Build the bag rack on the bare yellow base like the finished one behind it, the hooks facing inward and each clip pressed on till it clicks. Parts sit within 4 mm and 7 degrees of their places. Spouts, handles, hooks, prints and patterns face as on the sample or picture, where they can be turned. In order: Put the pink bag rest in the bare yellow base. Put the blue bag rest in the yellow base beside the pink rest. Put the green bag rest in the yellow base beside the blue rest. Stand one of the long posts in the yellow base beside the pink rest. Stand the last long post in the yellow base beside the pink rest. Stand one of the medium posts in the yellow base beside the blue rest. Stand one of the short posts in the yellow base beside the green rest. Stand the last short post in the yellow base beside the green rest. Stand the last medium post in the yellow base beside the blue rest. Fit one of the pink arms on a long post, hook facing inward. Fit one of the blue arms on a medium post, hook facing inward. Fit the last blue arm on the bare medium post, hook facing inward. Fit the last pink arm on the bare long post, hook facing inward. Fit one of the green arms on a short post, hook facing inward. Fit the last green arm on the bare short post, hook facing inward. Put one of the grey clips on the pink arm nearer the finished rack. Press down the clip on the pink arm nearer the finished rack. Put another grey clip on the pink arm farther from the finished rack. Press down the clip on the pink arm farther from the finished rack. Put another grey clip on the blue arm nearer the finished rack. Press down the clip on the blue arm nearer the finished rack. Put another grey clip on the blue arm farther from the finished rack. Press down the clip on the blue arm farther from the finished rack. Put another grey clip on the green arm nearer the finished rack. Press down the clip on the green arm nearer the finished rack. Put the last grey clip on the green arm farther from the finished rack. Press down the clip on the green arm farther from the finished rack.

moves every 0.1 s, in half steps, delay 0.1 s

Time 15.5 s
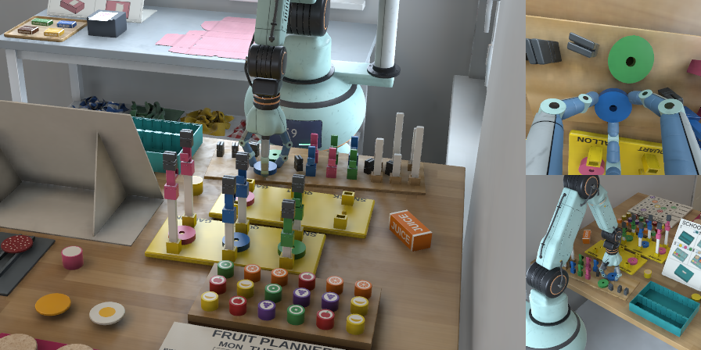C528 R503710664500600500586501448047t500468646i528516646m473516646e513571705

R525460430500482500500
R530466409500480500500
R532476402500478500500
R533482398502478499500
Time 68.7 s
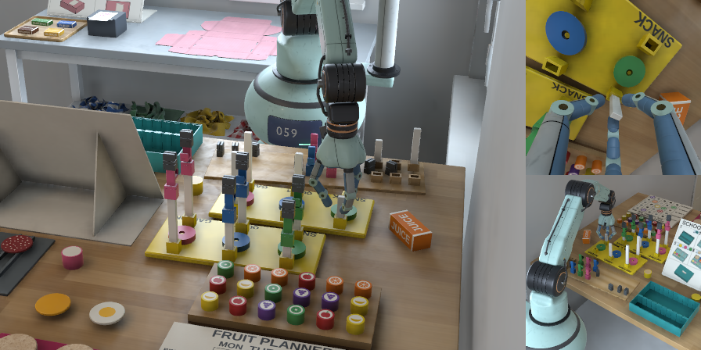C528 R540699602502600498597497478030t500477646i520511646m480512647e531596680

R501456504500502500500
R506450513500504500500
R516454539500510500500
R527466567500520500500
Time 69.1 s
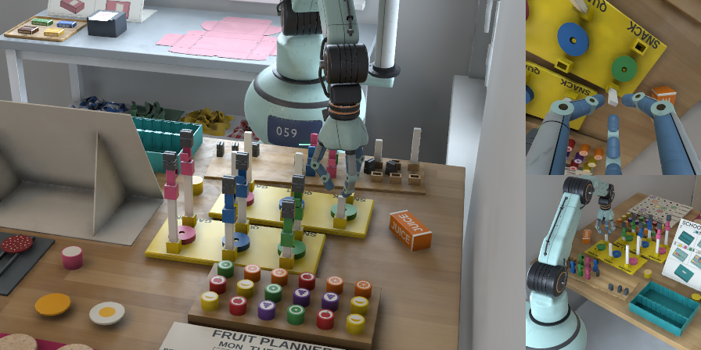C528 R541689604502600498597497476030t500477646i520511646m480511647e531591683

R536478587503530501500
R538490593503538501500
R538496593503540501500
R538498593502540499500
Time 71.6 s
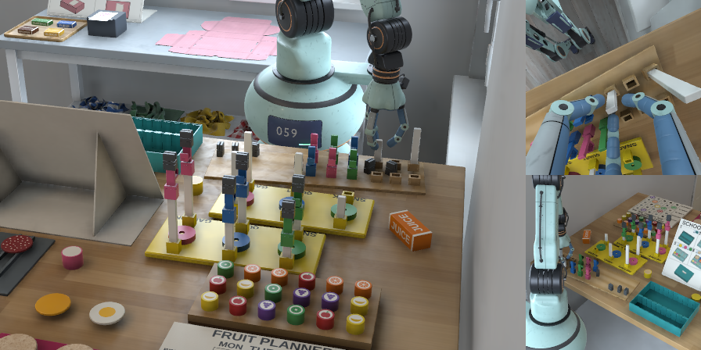C528 R569698673500600500540500408030t500477646i520511646m480511647e541565716

hold
hold
hold
Rt500511500i490494500m510494500
hold
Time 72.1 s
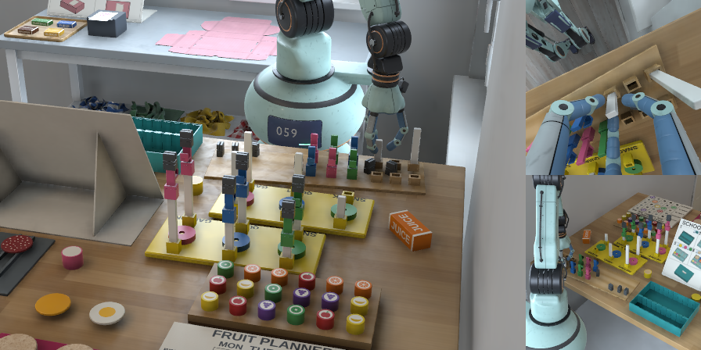C528 R569700673500600500540500408030t500477646i520511646m480511647e541566715

Rt500502500i498499499m503498499
Rt500505498i492496496m509495496
Rt500503499i497498499m504498498
Rt500509497i491495496m510495496
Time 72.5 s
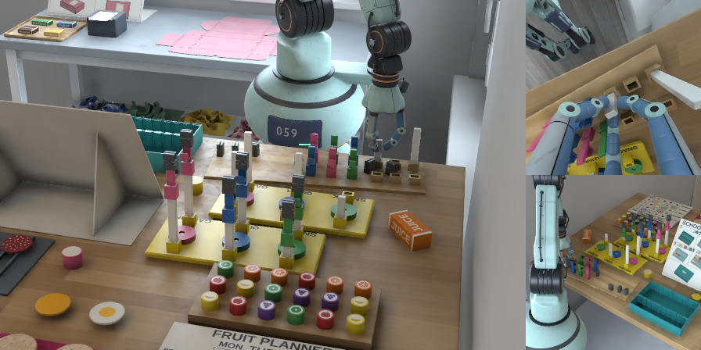C528 R569700673500600500540500408014t500484646i513507646m487507646e541566715

Rt500511495i488493494m513492493
Rt500512494i486492492m515491491
hold
Rm513491492
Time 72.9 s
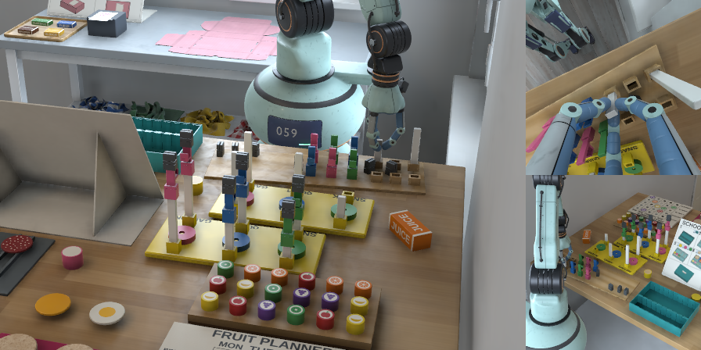C528 R569700673500600500540500408007t500487646i509505645m491506646e541566715

Rt500509496i490495495m511492494
Rt500507497i492496496m508493495
hold
R500492500t500508496
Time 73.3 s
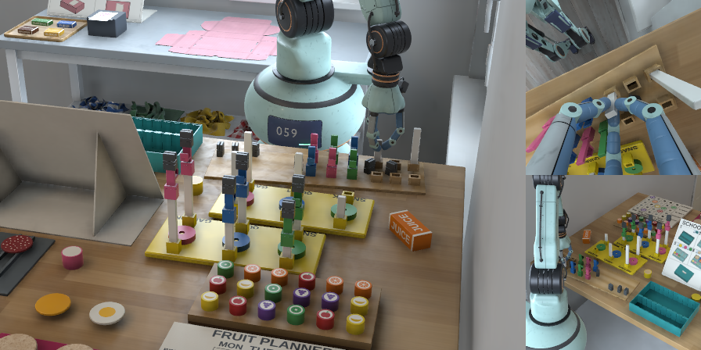C528 R569700673500600500540500408007t500487646i509505645m490506646e541566715

R500478500
R499462498
R497448492
R489444474502504499500
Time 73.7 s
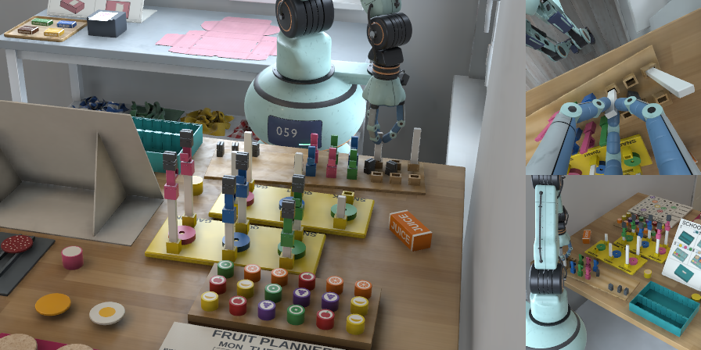C528 R568694672500600500540500408007t500487646i509505645m490506646e540564718

R476448449503506501500t500509496i491495495m509492494
R467462429503508501500m510492494
R463478416502508499500t500510495i490494494m510491493
R461490412502508499500t500511494i489494493m512490492
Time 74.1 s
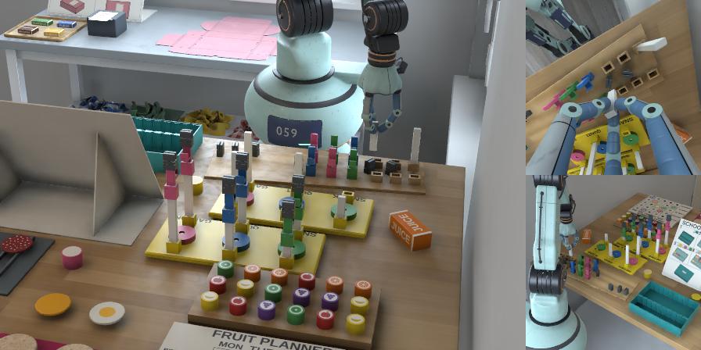C528 R563684660500600502535501406007t500487646i509505645m490506646e536562719

R461496412503508501500
R461502412503508501500i488493493m513490491
R461504412500508500500
R461510418500508500500
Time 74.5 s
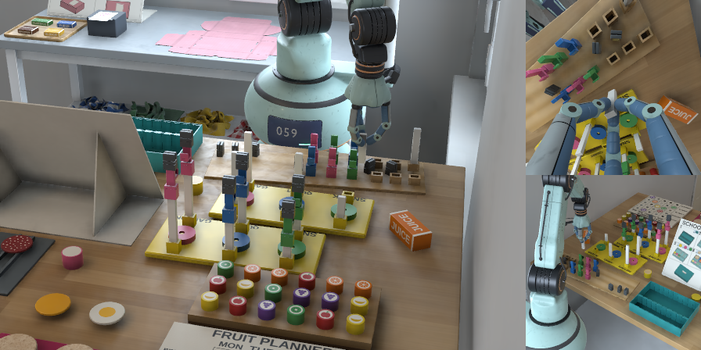C528 R555683641501600504530504405007t500487646i509505645m490506646e535569708

R466518425500506500500
R474524443
R486526467498502501500
R495520487
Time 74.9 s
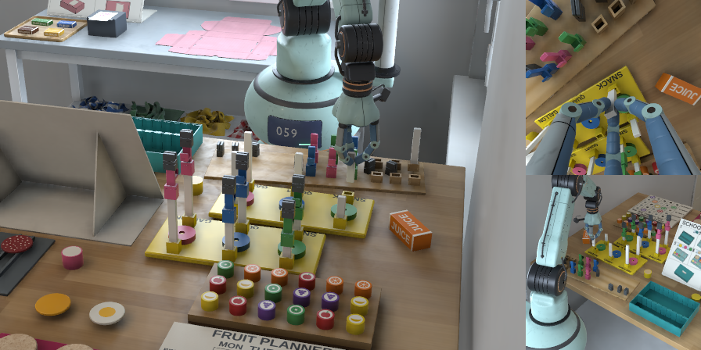C528 R548687626501600505526504404007t500487646i509505645m490506646e534577697

R499510498
hold
hold
hold
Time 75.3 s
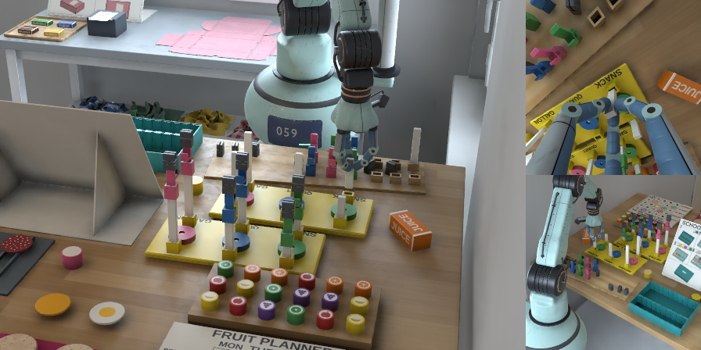C528 R548689626501600504526503403007t500487646i509505645m490506646e533579695

R502508499499498503500
R502518499498498505500m512489491
R500518500
R500512500
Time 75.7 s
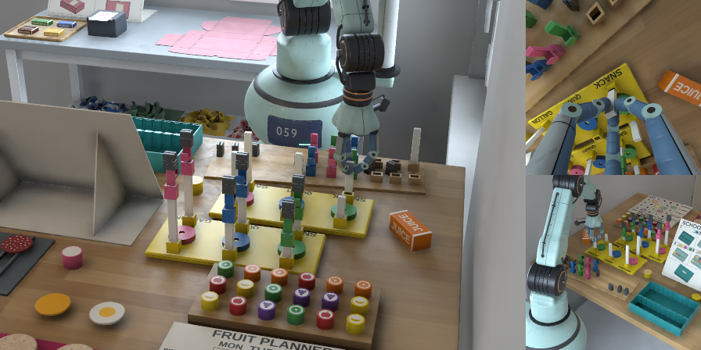C528 R548692626499600503526503404007t500487646i509505645m490505646e534579694

R500508500
R500508500
hold
hold
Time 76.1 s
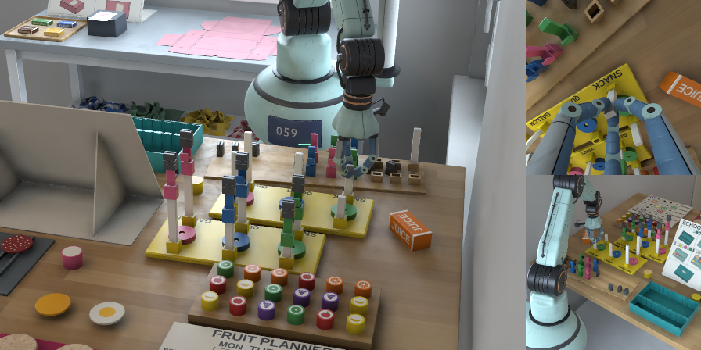C528 R548693625499600503526503404006t500487646i509505645m490505646e534580693

hold
R500512500
R500522500
R500526500
R500526500
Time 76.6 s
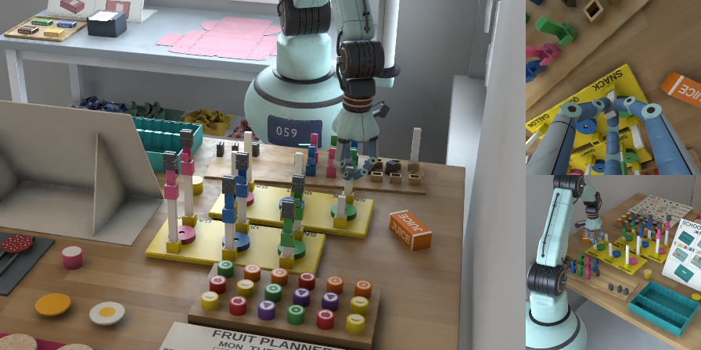C528 R548695625499600503526503404006t500487646i508505645m490505645e535581693

R500526500i490494494m512490492
R498524501
hold
hold
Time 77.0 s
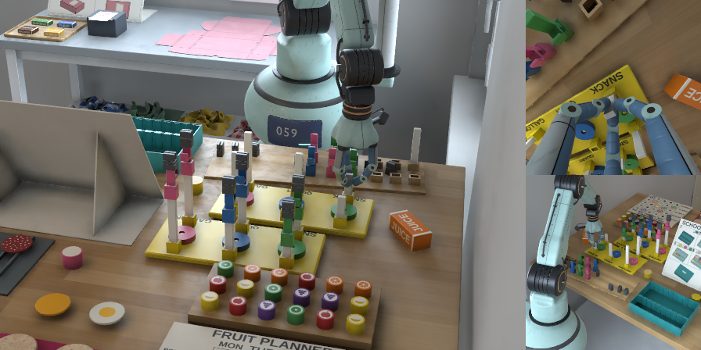C528 R548699625499600503526503404006t500487646i508504644m490505645e535583691

R500506500t500509496i493496496m509492495
R500502500t500503499i497498499m503497499
Rt500499500i501500500m499500500
Rt500497500i503501500m498501500
Rt500495500i504502500m496502500
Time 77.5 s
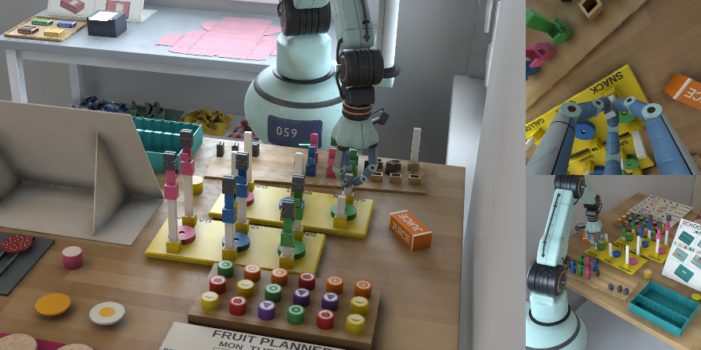C528 R548699625499600503526503404009t500486646i509505645m489506646e535583691

Rt500491500i510506501m491505500
Rm490506500
Rt500496500m494504500
Ri503502501m498502501
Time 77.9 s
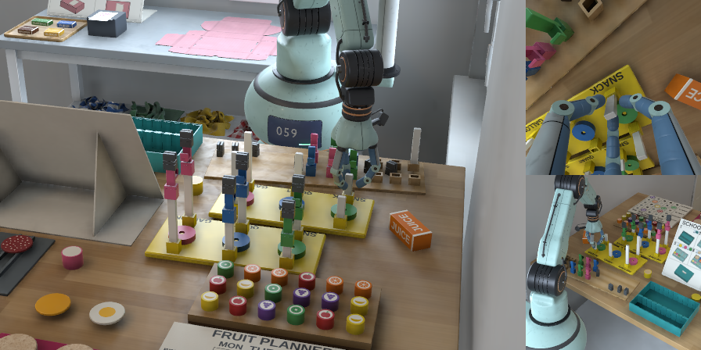C528 R548699626499600503526503404027t500477646i518510646m481510646e535583691

R500490500i501501501
R500476500
R500462500
R501450502
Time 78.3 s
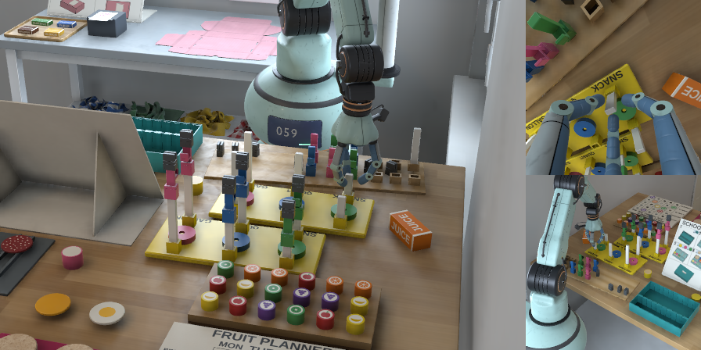C528 R548694625499600503526503404030t500477646i520511647m480511647e534581693

R510442511500498500500
R527438529
R544444548500498500500
R559462562499496498500
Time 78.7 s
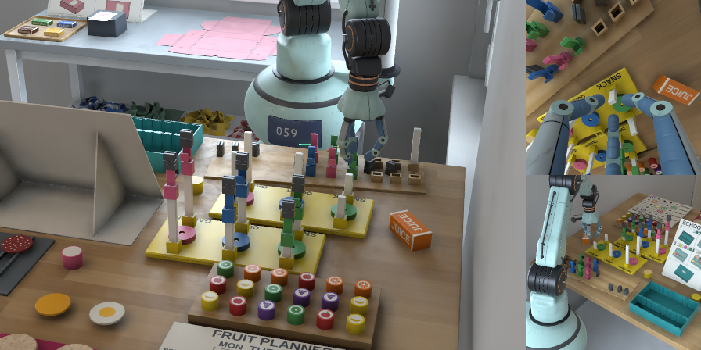C528 R552683630499600502527502404029t500477646i520511647m480511647e535575699

R566476570499494498500
R567488572
R567492572500496500500
R566494570500496500500
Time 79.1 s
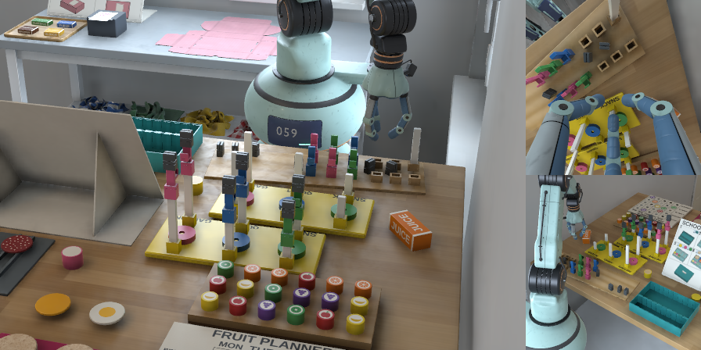C528 R566678645499600501530501405029t500477646i520511647m480511647e538568710

R570494573499496498500
R567496572499494498500
R564502569
R560512564
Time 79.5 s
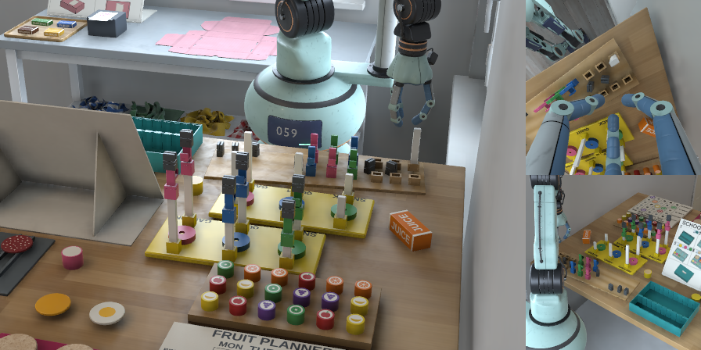C528 R582677663499600499534500406029t500477646i520511647m480511647e542563720

R546520548501498497500
R526524527
R513522513
hold
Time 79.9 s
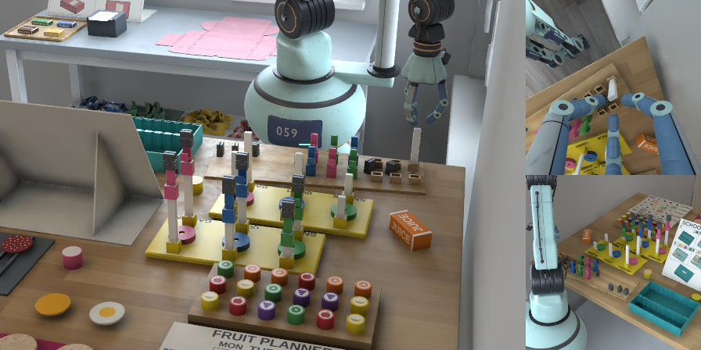C528 R589681670500600500535500406029t500477646i520511647m480511647e545563721

R500502500
hold
hold
hold
R500512500500498500500
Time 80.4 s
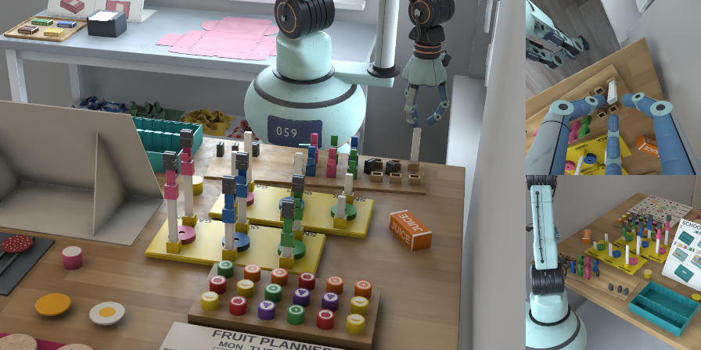C528 R589682670500600500535500406029t500477646i520511647m480511647e545563721

R500524500500496500500
R499530498500494500500
R499530498
R500528500500498500500
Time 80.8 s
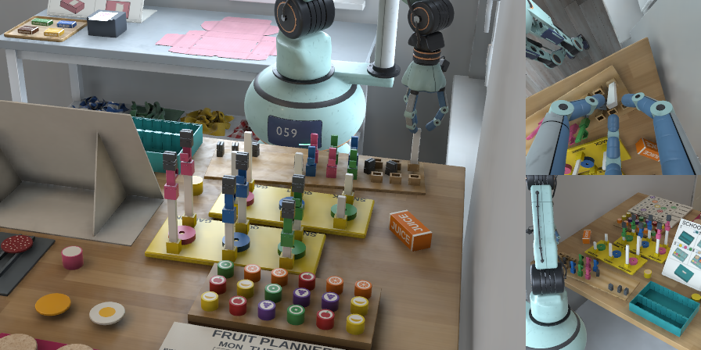C528 R589686670500600500538500407029t500477646i520511647m480511647e547565718

R500524500
R500512500
hold
hold
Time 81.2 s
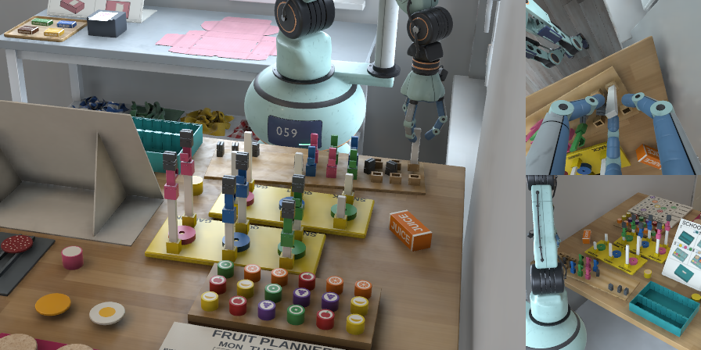C528 R589691670500600500538500408029t500477646i520511647m480511647e549567716

Rt500505500i495497500m506497500
Rt500511500i490494500m510494500
Rt500507500i494497499m506497499
Rt500504498i494496497m506496497
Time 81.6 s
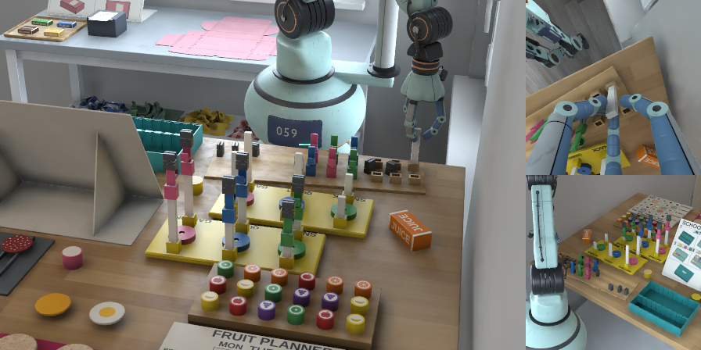C528 R589691670500600500538500408017t500484647i514508647m486508647e549567716

Rt500504500i496498500m503498500
Rt500504499i495497498m505497498
Rt500508497i491495495m510494495
Rt500509495i488493492m513492492
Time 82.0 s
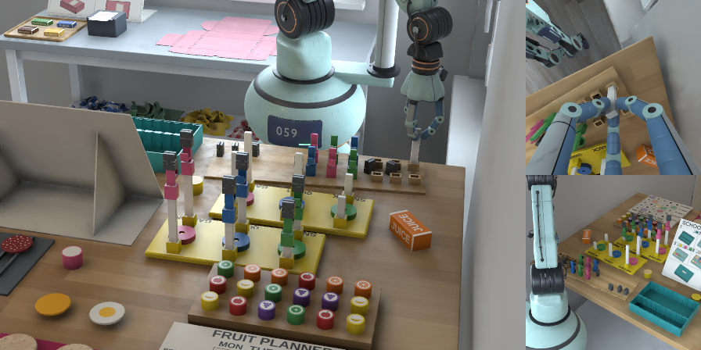C528 R589691670500600500538500408010t500487647i511506646m489507646e549567716

Rt500509495
hold
hold
R500484500t500509495i489494494m513492492
R497466499
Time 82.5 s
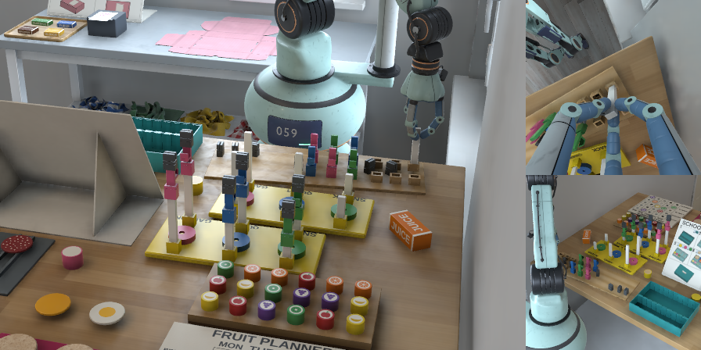C528 R589691670500600500538500408007t500488646i509505645m490506646e549567716

R489454491t500510495
R474448479i489493493
R452452459
R432462443501502502500
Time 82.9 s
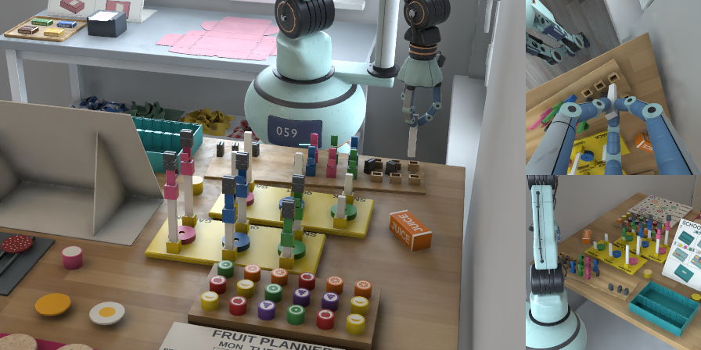C528 R585681667500600500538500408007t500488645i509505645m490506646e544564720

R425474437501504502500
R423480436501506502500
R421484436
R423484436501504502500
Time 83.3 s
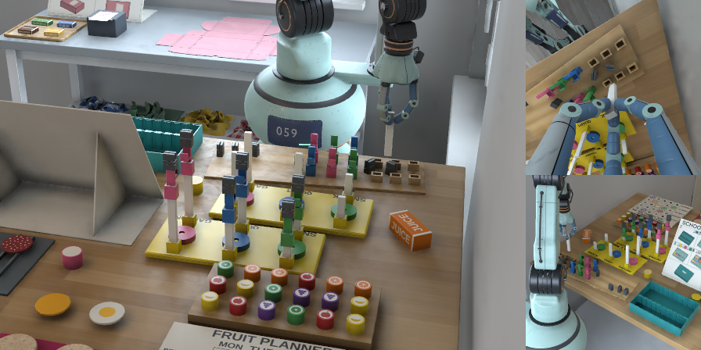C528 R569675653500600501536501407007t500488646i509505645m490506646e538563718

R422482434499506503500
R423484436499506503500
R421484436
R423482436501504502500
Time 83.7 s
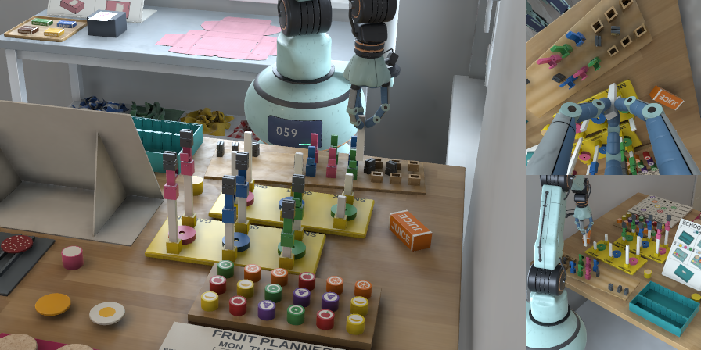C528 R552671638499600501532501405007t500488646i509505645m490506646e533566712

R423482436501506502500
R422484434
R422484434498504501500
R423488436499504503500
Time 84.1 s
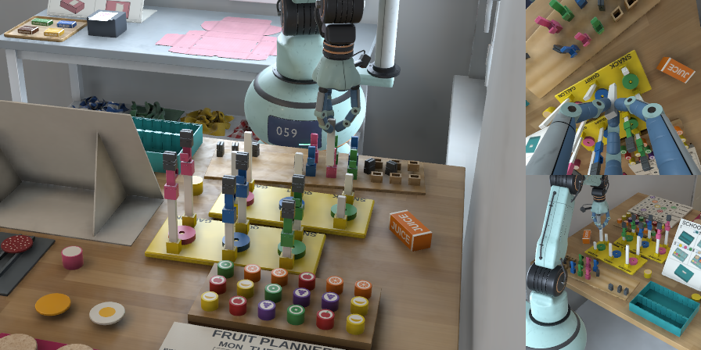C528 R535667624499600502529502404007t500488646i509505645m490506646e529571704

R424502437499504503500
R429520440i489494494m513491492
R444546454
R464564468
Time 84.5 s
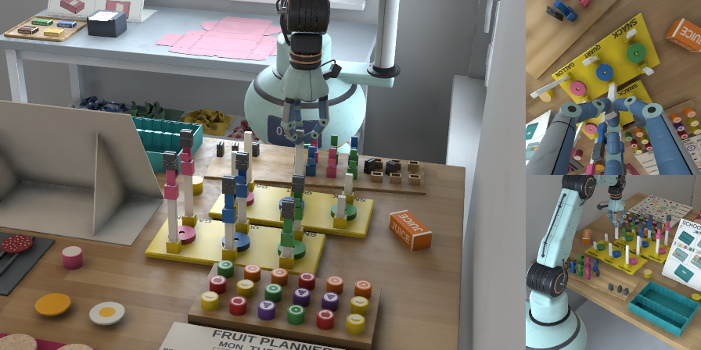C528 R519669611499600502527502404007t500487646i509505645m490506645e523579694

R482558485
R494540496
R500520500
R502506499500502500500
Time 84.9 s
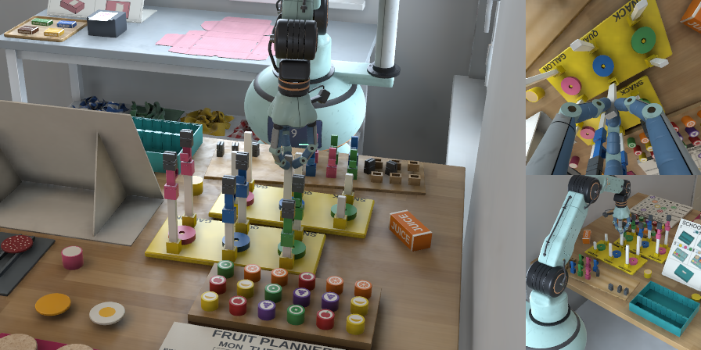C528 R515680608498600502527502404007t500487646i509505645m490506645e521586688

hold
R500500500
hold
R500508500498500501500
R500518500498502501500
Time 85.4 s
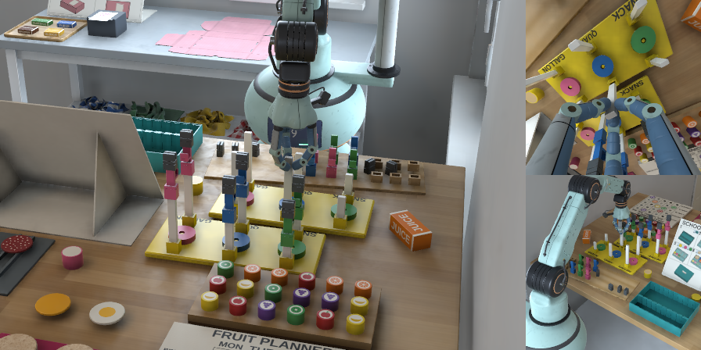C528 R515681608498600502526502404007t500487646i509505645m490506645e521586688

R500518500
R500514500
R500510500
R500506500m512490492
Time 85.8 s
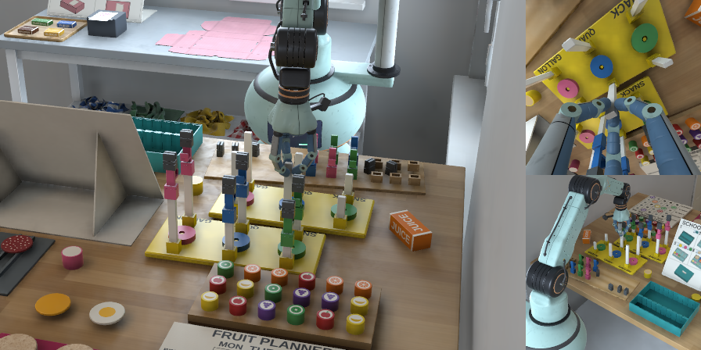C528 R515684608498600501525501403007t500487646i509505645m490506645e521587687

R500504500
hold
hold
hold
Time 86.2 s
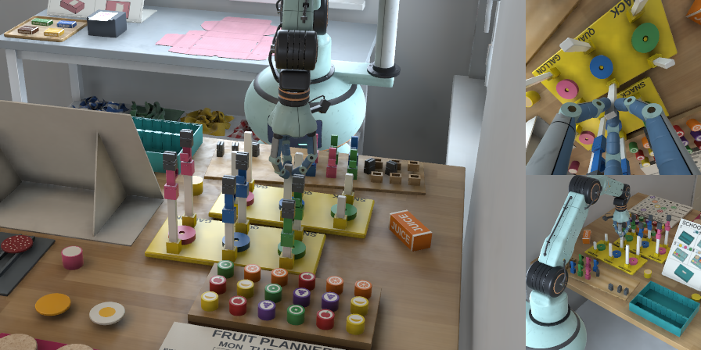C528 R515685608498600501525501403007t500487646i509505645m490506645e521587687

R500510500
R500520500
R500526500
R500528500
R500526500
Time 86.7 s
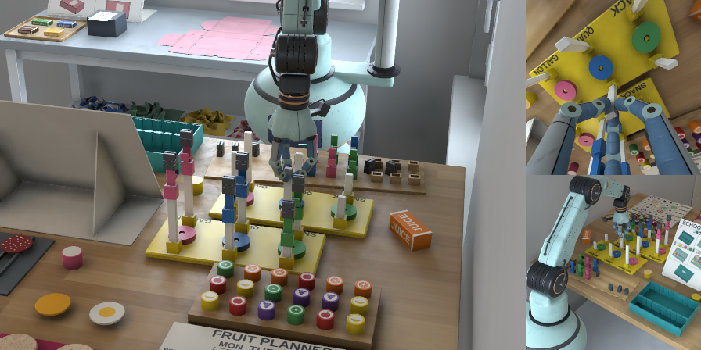C528 R515687608498600500525501403007t500487646i509505645m490505645e521588686

R500524500
R500518500
hold
Ri491495495
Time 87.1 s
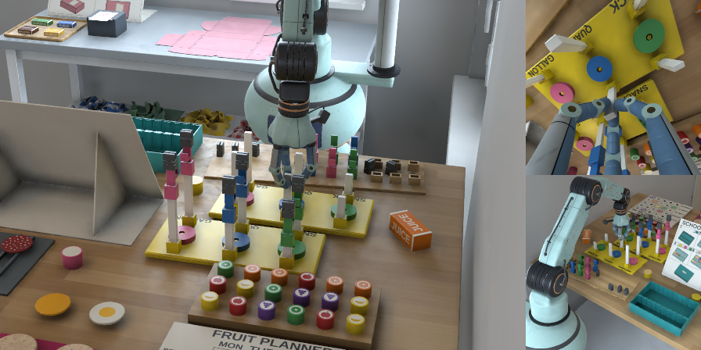C528 R515691608498600500525501403006t500487646i508505644m490505645e521589685

hold
Rt500508496i493496496m510493494
R500504500t500503499i498499499m503497498
R500500500t500499500i501500500m499500500
Rt500497500i503501500m497501500
Rt500495500i504502500m496502500
Rt500491500i510506501m491505500
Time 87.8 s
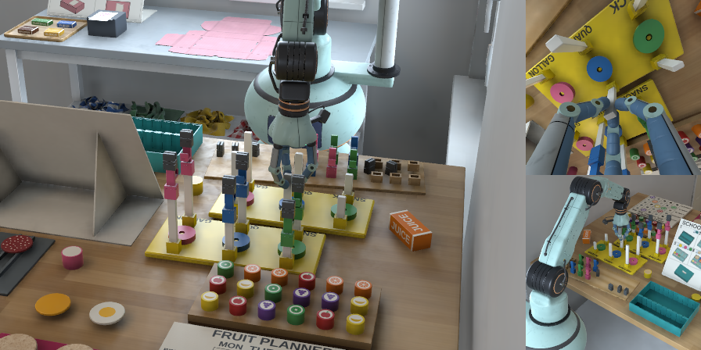C528 R515690608498600501525501403011t500485646i510505645m488507646e521589685

hold
Ri507504502m494504501
R500496500i503502501
R500484500t500500501
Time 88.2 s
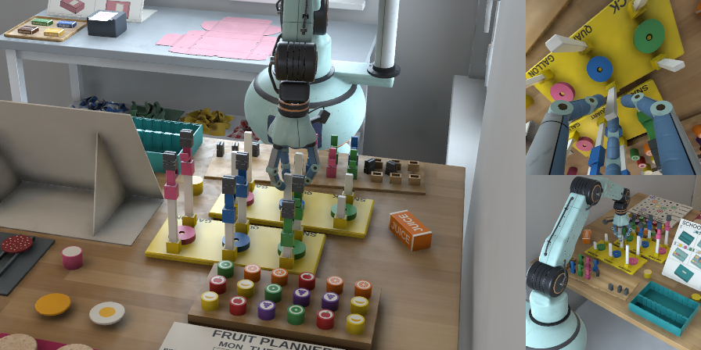C528 R515690608498600501525501403029t500477646i519511646m480511646e521589685

R500468500
R501456504
R503450514500496500500
R508456542500484500500
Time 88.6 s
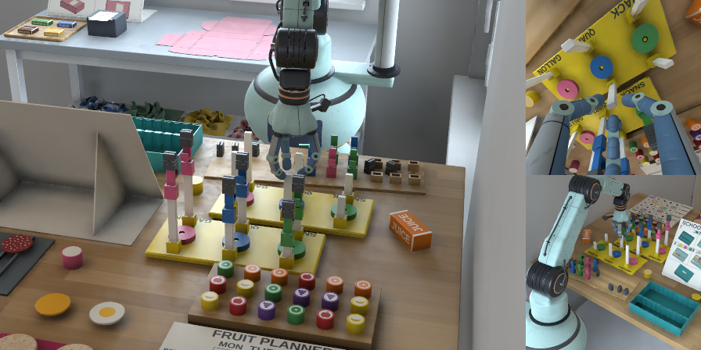C528 R515681609498600500526501404030t500477647i520511646m480512646e521585689

R516470573500470500500
R520484590500458500500
R520494597502450499500
R521500598502446499500
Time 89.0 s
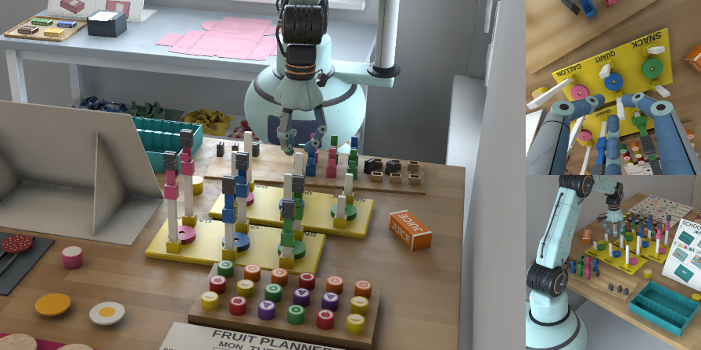C528 R519677624498600499549500413030t500477647i520511646m480512646e522575699

R520504597501446497500
R521504598502446499500
R520504597502446499500
R523504598502446499500
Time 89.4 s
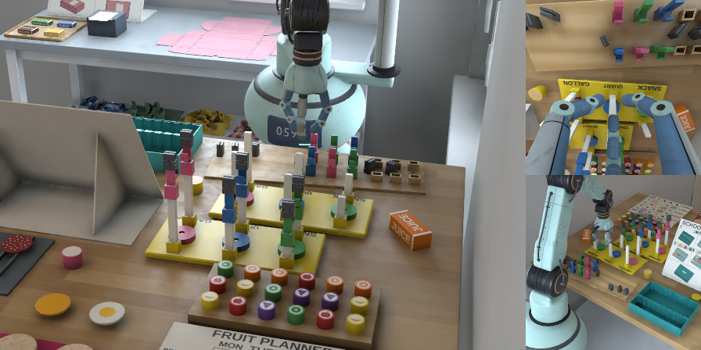C528 R523678646499600499580500440030t500477647i520511646m480512646e523564715

R520504597502446499500
R520510595502450499500
R521520592502454499500
R519536580502468499500
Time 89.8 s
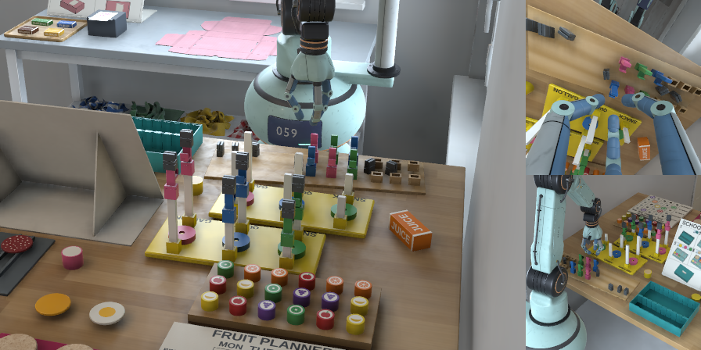C528 R529680670500600499598500480030t500477647i520511646m480512646e524557732

R513546561502482499500
R508544535502492499500
R503536514
R501520504
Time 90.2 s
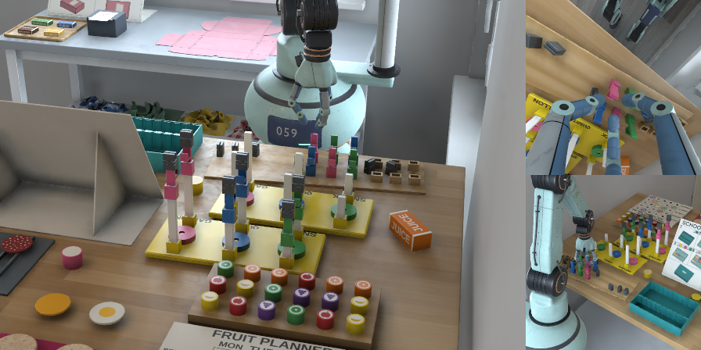C528 R531689678500600500599500488030t500477647i520511646m480512646e525557733

hold
hold
hold
R499514498
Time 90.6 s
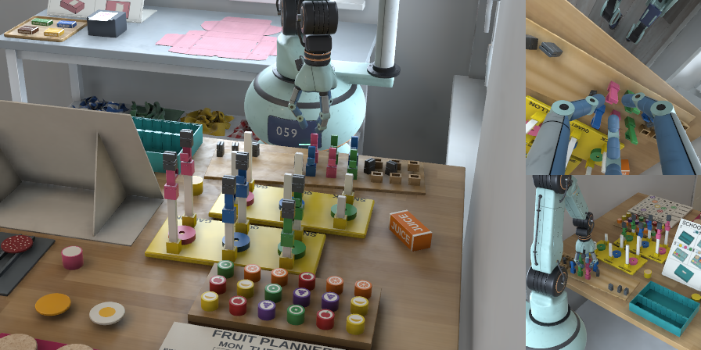C528 R531690679500600500599500488030t500477647i520511646m480512646e525557730

R497528499
R497532499
R500526500
R501516502
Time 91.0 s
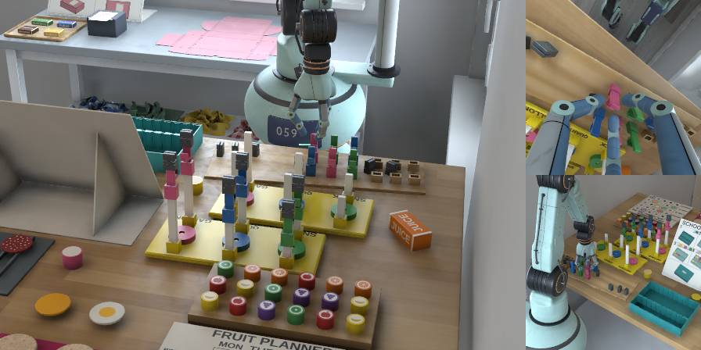C528 R530696679500600500599500488030t500477647i520511646m480512646e525559726

hold
hold
Rt500507500i495497500m505497500
Rt500512500i490494500m510494500
Rm510494500
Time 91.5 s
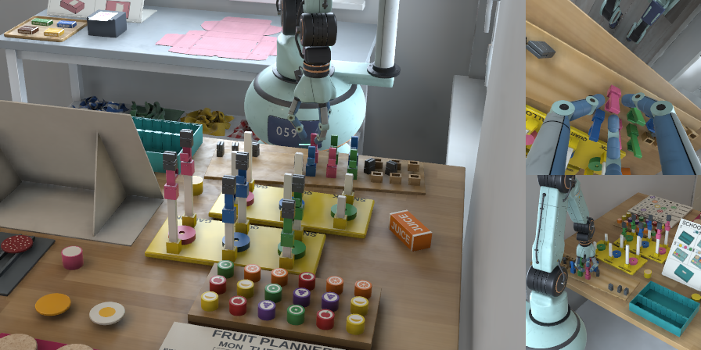C528 R530697679500600500599500488025t500480647i518510646m481511647e525560724

Rt500504498i496498498m504498498
Rt500507497i492495496m509495496
Rt500503499i497499499m503498499
Rt500507498i493496497m507496497
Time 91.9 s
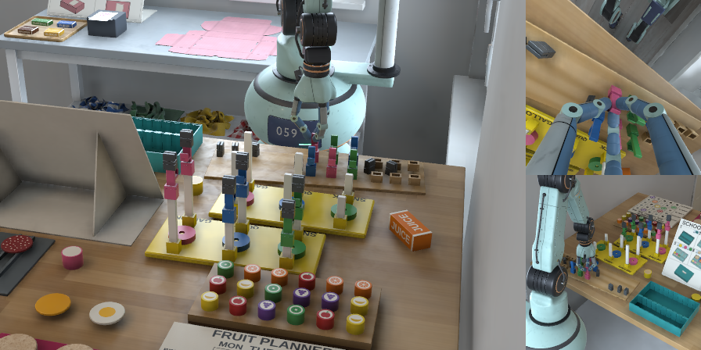C528 R530697679500600500599500488007t500489645i510506645m489506645e525560724

Rt500509496i488494494m512493494
Rt500510495i487493492m514492492
hold
hold
